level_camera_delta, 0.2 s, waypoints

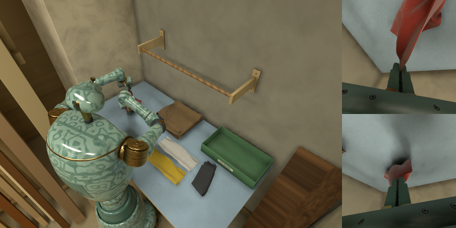R -324 996 1094, -8 84 54, -91 17 -38, 2. L -358 994 1309, 15 90 42, -97 21 -11, 3. Base. Camera 1158, -2 70 71, 100 2 0

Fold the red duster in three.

R515472479494492493501 L495473480495486495499 B500500500
